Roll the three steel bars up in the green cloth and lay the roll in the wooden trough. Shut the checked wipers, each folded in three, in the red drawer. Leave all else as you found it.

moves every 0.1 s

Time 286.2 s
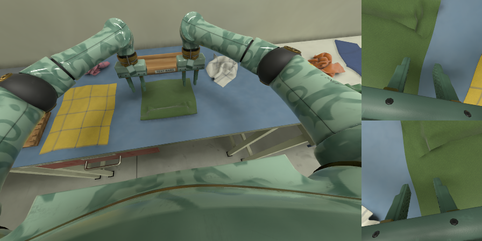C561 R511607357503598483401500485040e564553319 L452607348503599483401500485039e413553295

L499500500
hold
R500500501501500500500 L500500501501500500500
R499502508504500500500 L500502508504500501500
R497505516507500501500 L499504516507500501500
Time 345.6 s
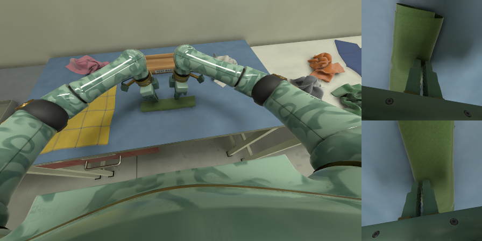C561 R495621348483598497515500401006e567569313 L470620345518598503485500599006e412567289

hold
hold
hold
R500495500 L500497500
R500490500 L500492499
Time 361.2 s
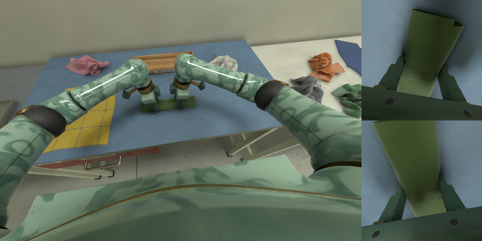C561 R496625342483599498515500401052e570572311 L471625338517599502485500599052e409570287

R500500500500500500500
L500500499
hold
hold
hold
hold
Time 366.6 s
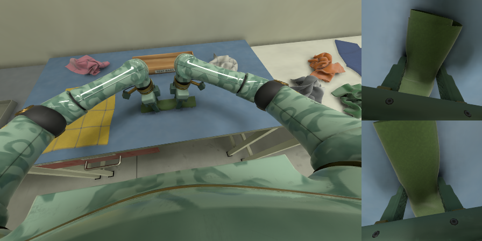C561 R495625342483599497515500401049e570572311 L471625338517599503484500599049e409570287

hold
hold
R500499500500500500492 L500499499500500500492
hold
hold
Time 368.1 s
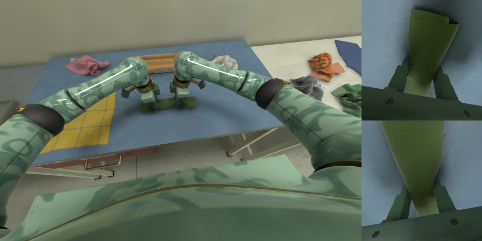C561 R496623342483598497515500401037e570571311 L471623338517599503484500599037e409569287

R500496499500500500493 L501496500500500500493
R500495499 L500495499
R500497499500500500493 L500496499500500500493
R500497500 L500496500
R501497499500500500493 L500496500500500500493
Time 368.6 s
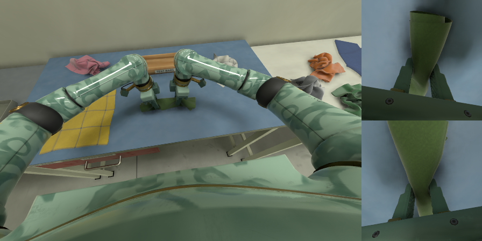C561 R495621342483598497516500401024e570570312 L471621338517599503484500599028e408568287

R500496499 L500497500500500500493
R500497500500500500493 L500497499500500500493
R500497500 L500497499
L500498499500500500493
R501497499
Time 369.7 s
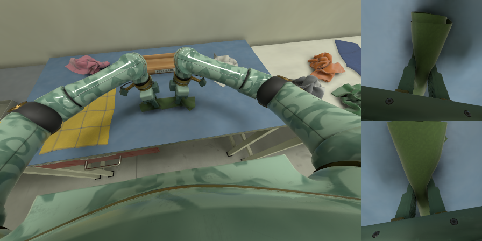C561 R495620342483598497515500401019e570569312 L471620338517598502484500599020e408567287

R500494503501500500500 L500494502502500500500
R500492504502500500500 L499492504502500501500
R499491505503501500500 L499491505502500501500e502499501
R500488507503501500500 L499489507503500501500
R499486508503500501500 L499488508504500501500
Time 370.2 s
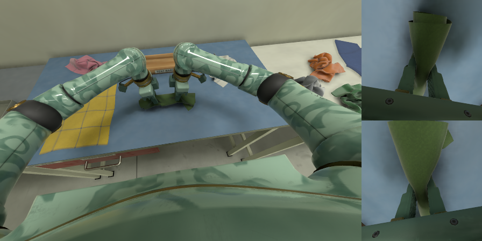C561 R495616345482598501515504401019e570567313 L470615342517598507484496599020e409566288

R499486509504501501500 L499487508504500501500
R499487509504501500500 L499487508504500501500
R499486509504501500500 L499487509504500500500
R499486510504501501500 L499486510504500500500
R499486510504501501500 L499486509504499501500
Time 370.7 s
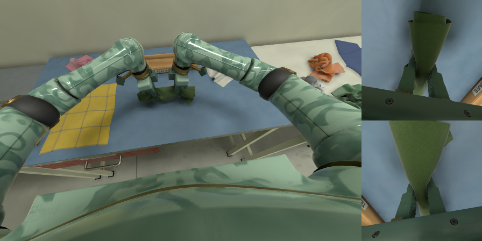C561 R494610351481598509514512402019e570564314 L470609347516598514484488598020e409563289

R499486510503501501500 L499487509504499501500
R499486509503501501500 L498487509503500501500
R499487508504501501500 L498487508503500501500
R499488507504500500500 L499488507504500501500
R500488507503500500500 L499489506
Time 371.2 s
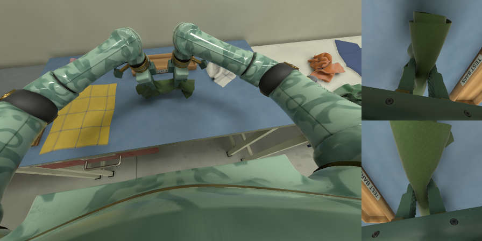C561 R494604355480597514514517403019e569561315 L469604352514597520484483597020e409560291

R500490506503501500500 L499491505502499500500
R500492505 L499492504502499500500
R500493503501501500500 L499494503502500501500
R500494501501501501500 L500495501
L500497500
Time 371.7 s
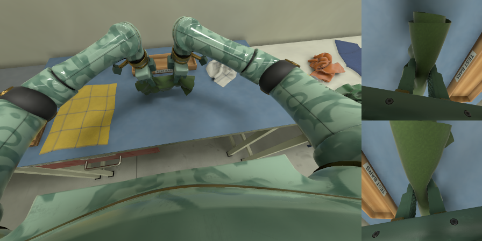C561 R493601358480596517513520403019e569560316 L469601354514596523483480596020e410559292

hold
R500498500
hold
hold
hold
B501500500
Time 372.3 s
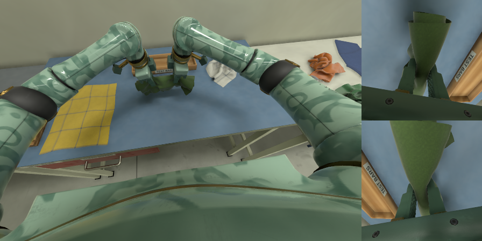C561 R493601358480596517513520403019e569560316 L469601355514596523483480596020e410559292

B503500500
B505500500
B506499500
B507499500
B508500501
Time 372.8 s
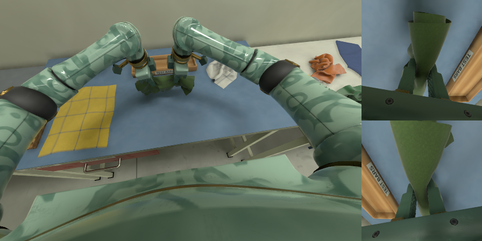C561 R493601358480596517513520403019e569560316 L469601355514596523483480596020e410559292

B509500501
B510499500
B510499500
B510499500
B510499501
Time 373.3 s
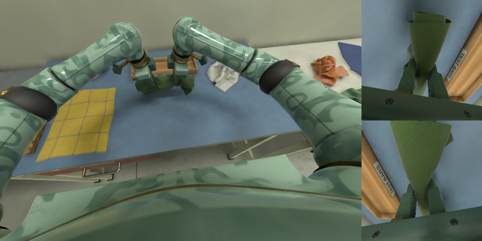C561 R493601358480596517513520403019e568560315 L469601355514596523483480596020e410559291

B510500501
B509500500
B508499500
B506499500
B505500500
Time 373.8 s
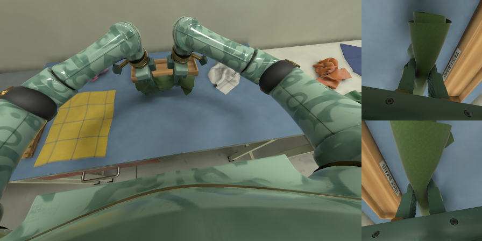C561 R493601358480596517513520403019e568560316 L468601355514596523483480596020e410559291

B504500500
hold
hold
R501497498 B501500500
B503500500
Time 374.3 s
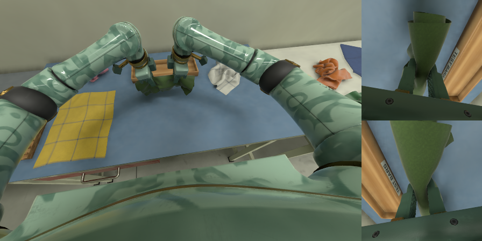C561 R493601358480596517513520403019e569560316 L469600355514596523483480596020e410559292

B504500500
B506500501
B507499501
B508499500
B509499500
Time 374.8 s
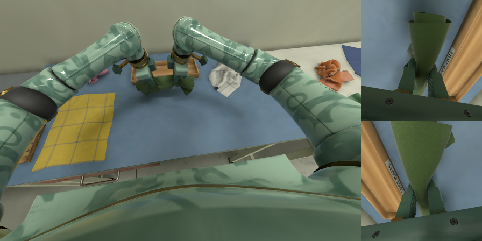C561 R493601358480596517513520403019e569560316 L469601355514596523483480596020e410559291

B510500500
B510500500
B510499501
B510499501
B509499500
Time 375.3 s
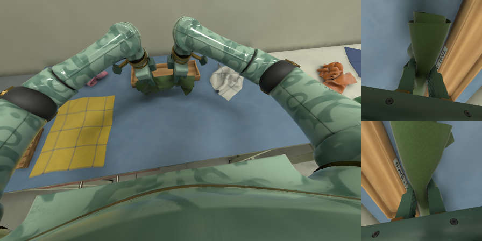C561 R493601358480596517513520403019e569560316 L469601355514596523483480596020e410559291

B508500500
B508500501
B507500500
B505499500
B504499500
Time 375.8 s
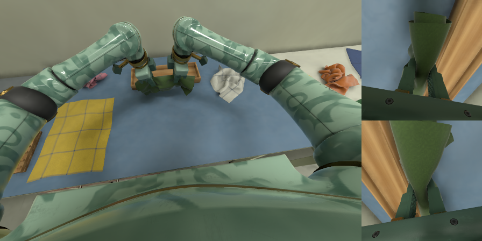C561 R493601358480596517513520403019e569560316 L469601355514596523483480596020e410559292

hold
hold
B501500500
hold
hold
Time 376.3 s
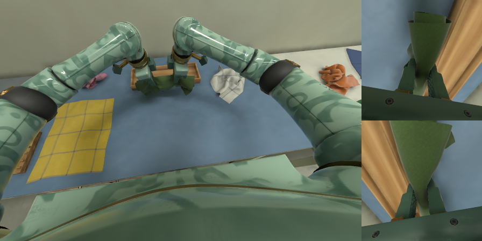C561 R493601358480596517513520403019e569560316 L469601355514596523483480596020e410559292

hold
hold
R500497499500500500500
R500498499
hold
hold
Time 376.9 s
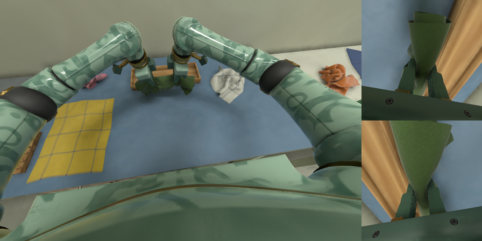C561 R493601358480596517514520403019e569560316 L468601355514596523483480596020e410559292

hold
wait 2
L500498500
R500497503501501500500 L500497503501500500500
R500496508502501500500 L500497507502500500500
R499496511503500501500 L499496511503500501500
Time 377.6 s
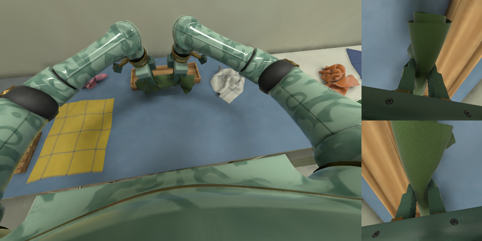C561 R493601360480596519513522403019e568559316 L468600357514596524483478596020e411559292

R499496514503501501500 L498496513503500501500
R499496516504501501500 L498496516504500501500
R498495518505501500500 L498497518504500501500
R498495520504501500500 L498496519504499501500
R498495521504501501500 L498496519504499500500
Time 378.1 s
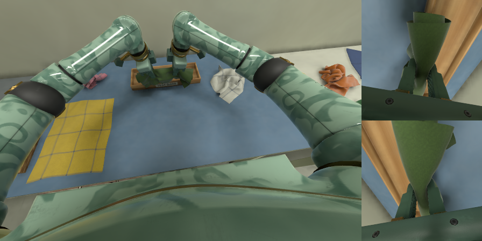C561 R492600369479595524512527405019e564559317 L467599366513595529483473595020e415558294

R498496521505501501500 L497497520505500500500
R498496520505501501500 L497497520505500501500
R498496519504501501500 L498497519504500501500
R498496518503501501500 L498497518503500501500
R498497518503501501500 L497497517503500501500
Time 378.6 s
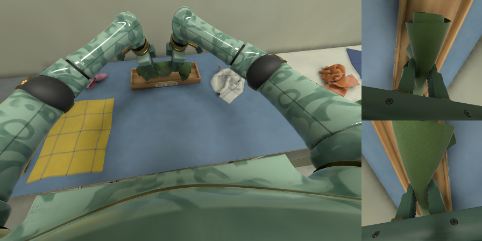C561 R491599380478593530511533406019e558557317 L466599378512593536483467593020e421556297

R497497519504501500500 L497498517503499500500
R497497519504501500500 L497499518503499500500
R498498520 L497500519503500501500
R497500520503501501500 L497500520503500501500
R497500519503502501500 L497501519503500501500
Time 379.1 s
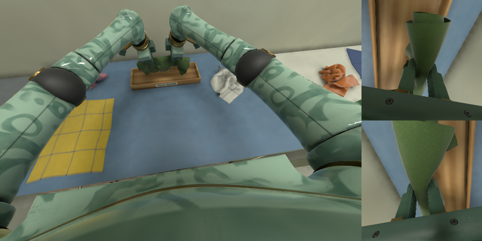C561 R489600393478591535511538408019e549554318 L464600390512591540483462591019e430553300

R498500516503502501500 L497501516
R498500514 L498501514502500501500
R499500511502501500500 L498502510502499501500
R499501507 L499502505
R500502503 L499503501
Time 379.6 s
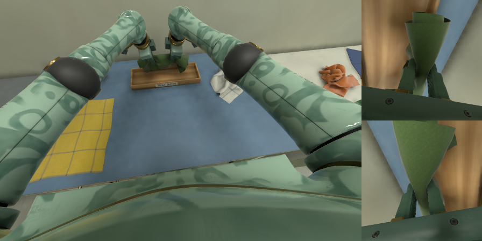C561 R488603399478590537510540409019e539549316 L463602396511590542483460590019e442548301

R500503500 L499505499
R501506498 L500506498
R501507498 L500508497
R501507498 L500508496
R500507497 L500508496
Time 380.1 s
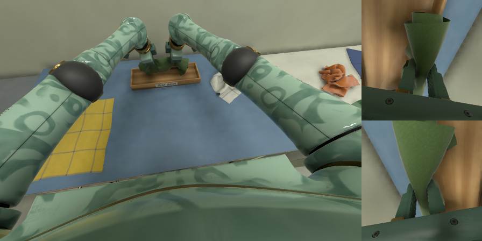C561 R488607398478590537510540409019e538551316 L463607395511590543483460590019e443550301

R500506497 L500507496
R501505497 L500507496
R501504496 L500506496
R501504496 L500505495
R501503495499500500500 L501504494499500500500
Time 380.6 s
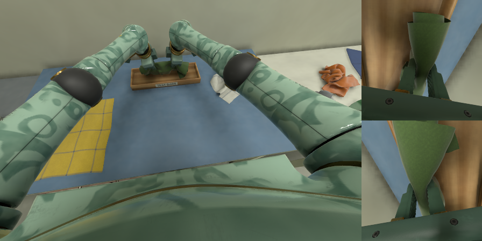C561 R488612396478590537510540409019e540555315 L464611393510590542483460590019e440553300

R501503494498500500500 L501504493498500500500
R501503493498501500500 L501503492498501500500
R501503493498501500500 L501503492497501500500
R501502492498501500500 L501503492497500500500
R502502492498501500500 L501503492497500500500
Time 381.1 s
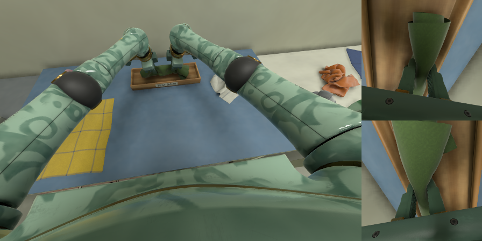C561 R489614393478592533511536407019e542557315 L464614390511592538483464592019e439555300

R501502493497500500500 L501503492497500500500
R501501494497500500500 L500502492497500499500
R501500494498500500500 L500501492497500499500
R501500493498501500500 L501500493497501500500
R502500493497501499500 L501500493497501500500
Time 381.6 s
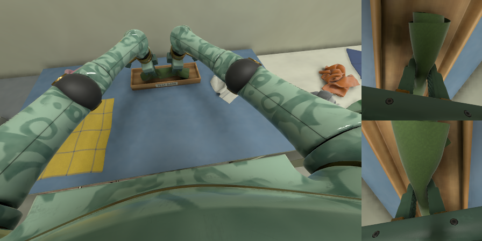C561 R490616390478593528511531406019e543558315 L465616387513594533483470594019e439556299

R502500494496500499500 L501500493497501500500
R501499494497500500500 L500500493497500500500
R501499495498501500500 L500500494497500500500
R501499496498501499500 L501499495497500500500
R501498497
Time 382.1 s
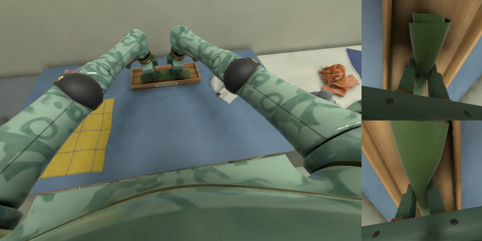C561 R490617387480595522512525404018e541557315 L465617384514595527483476595019e439556299

hold
L500498498
hold
hold
hold
R501498499499500500500 L500498499499501501500
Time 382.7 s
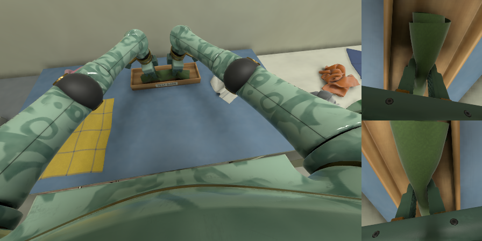C561 R490617387480595522512525404018e542558315 L465617384514595527483476595019e439556299

R501499499498500500500 L500499498498501500500
R501499499498501500500 L500499498498500500500
R500499499498501500500 L499500497498500500500
R500499499498500499500 L499500497497500501500
R501500498498500499500 L499500496497500501500
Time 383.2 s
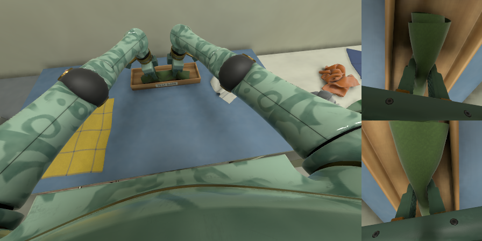C561 R490618387480596517513520403018e536554314 L465618383514596523484480597019e447552300

R502499498498501499500 L500499496
R501498498 L499499497
L498499498e502499501
hold
R502498500
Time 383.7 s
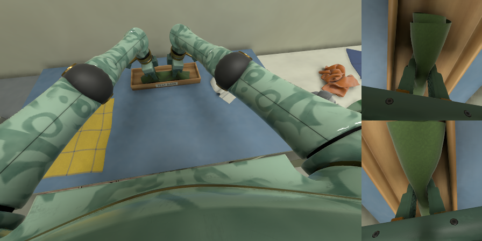C561 R490619386480597515513518402018e534553314 L465618383514597521484481597019e448551300

hold
hold
hold
hold
R501499500
hold
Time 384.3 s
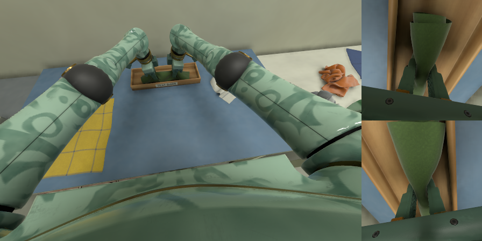C561 R490619386480597515513518402018e534553314 L465618383514597521484481597019e448551300

hold
hold
hold
R501498500500500500490e488492498 L499498499500500500508
R501499500500500500510e487491497 L499499499500500500510e497502500
R501499500500500499506e494496499 L499499498500500501503e495504500
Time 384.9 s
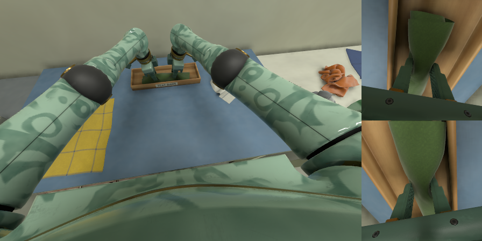C561 R490619386480597515513517402029e531551313 L465618383514597521484481597029e447551301

L500499499
R500499500
R500500499500501500506 L500499499500500500506
R499500499
hold
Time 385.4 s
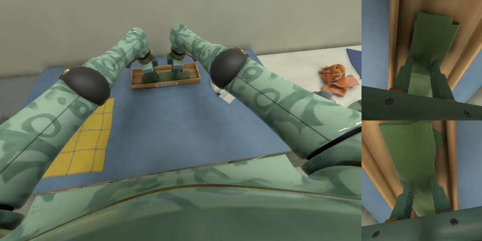C561 R490619386480597515513518402030e530550313 L465618383514597521484481597030e446552301

L500500500
R501499500500500500506 L500500500500500500506
hold
R500499499500500500506 L500499499500500500506
hold
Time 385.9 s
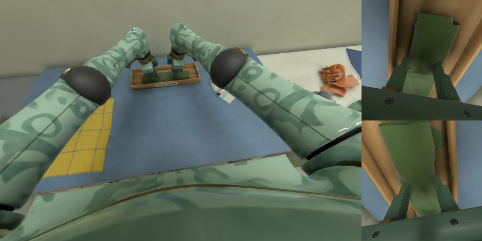C561 R490619386480597515513517402042e530550313 L465618383514597521484481597042e447552301

L500498500
R500496500e506504502 L501496500
R500493499e513507503 L501493499
R501489498e519509504 L499488497
R502484497 L498485496
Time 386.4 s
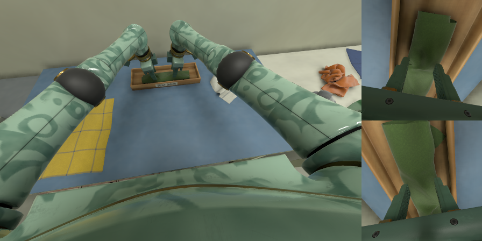C561 R490616386480597515513518402042e535553315 L465615382514597521484481597042e442553300

R502482496 L499483495
R503482496 L500481495
R503484495 L499483495
R503486495 L499486495
R504489493 L498489493
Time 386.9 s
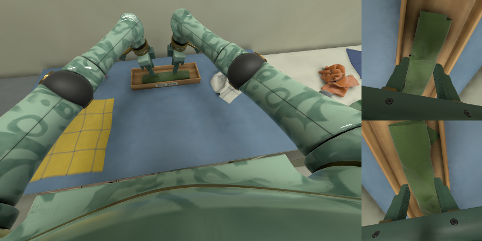C561 R492607384480597515513518402042e544555316 L464606380514597521484481597042e434555300

R507491491 L496491489
R509492487 L495492485
R511492484 L493492482
R513493483 L492493480
R514493482 L492494479
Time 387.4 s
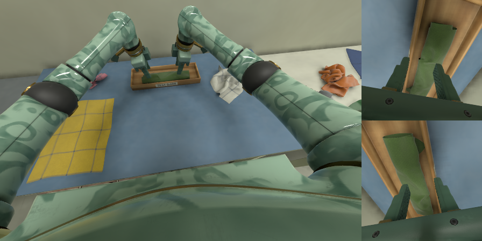C561 R498602376480597515513518402042e556561316 L460601371513597522484481597042e421559296

R513494483 L493495480
R511496485 L494496482
R508497489 L495497487
R505498493 L496498492
R503499496 L499499496
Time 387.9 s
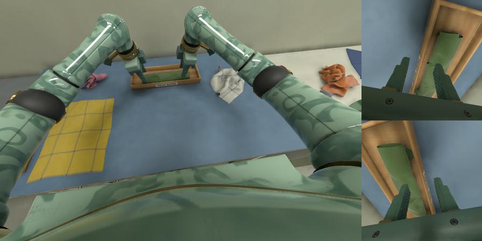C561 R502601371480597515513518402042e566563315 L458600364513597521484481597042e413562292

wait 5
L500499500
hold
hold
hold
B499503500
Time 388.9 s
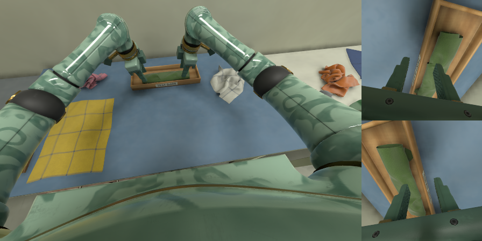C561 R503601370480597515513518402042e566563315 L458600364513597521484481597042e413562292

B498509500
L499499499 B497516500
R498499499 B496523500
B494529500
B493534499
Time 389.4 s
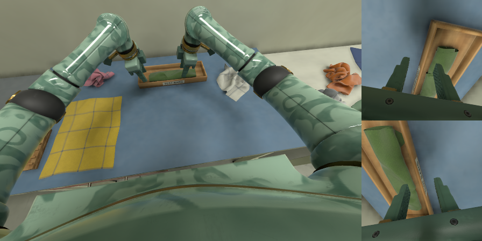C561 R503601370480597515513517402042e568563316 L458600364513597521484481597042e414562293

B492539499
L499499499 B492544500
B491548500
B490551500
B489553500
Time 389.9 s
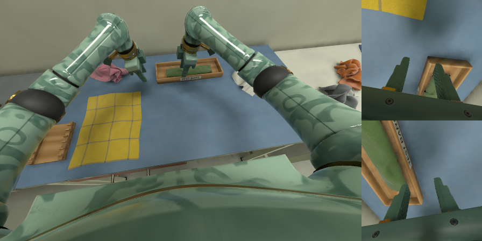C561 R503601370480597515513518402042e569563316 L458600364513597521484481597042e415562293

B489555499
B489556499
B489556500
B489555500
B490553500
